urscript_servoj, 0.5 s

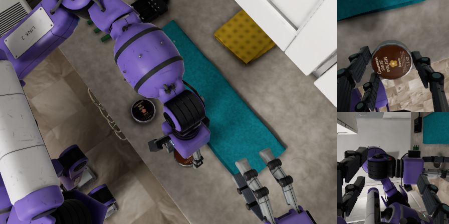R joints 148 123 -101 93 -5 81 -152, 494 -341 316, 21 96 -19, -25 -14 -96, 92. L joints 145 33 -85 97 115 -72 92, 455 -219 94, -5 -20 -98, 0 -98 20, 68. Torso joints 318. Camera 326 -295 986, 17 21 -96, 79 -61 1
servoj([2.5796, 2.1466, -1.7680, 1.6252, -0.0917, 1.4108, -2.6502]) # right
rq_move(72) # right
servoj([2.5310, 0.5832, -1.4847, 1.6923, 2.0032, -1.2513, 1.6089]) # left
rq_move(120) # left
set_torso([0.318])

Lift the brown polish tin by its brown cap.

servoj([2.5758, 2.1704, -1.7929, 1.7485, -0.0260, 1.2743, -2.6683]) # right
servoj([2.3445, 0.8721, -1.2546, 1.7785, 2.1487, -1.0581, 1.3974]) # left
rq_move(150) # left
